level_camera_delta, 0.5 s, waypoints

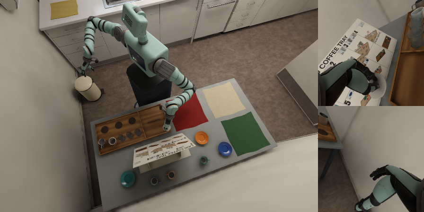R -609 1005 743, 0 100 -1, -75 0 -66, 72, tips 13 -3 105, 18 81 105, 3 82 106. L 36 1074 289, 0 100 0, 22 0 98, 5, tips 13 -28 104, 18 -43 105, 4 -49 105. Base. Camera 2066, -2 92 40, 100 2 0

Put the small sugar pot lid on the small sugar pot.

R500500500500500500501t500500500i500500500m500500500 L389498477500499500495t501489497i499504499m500506497
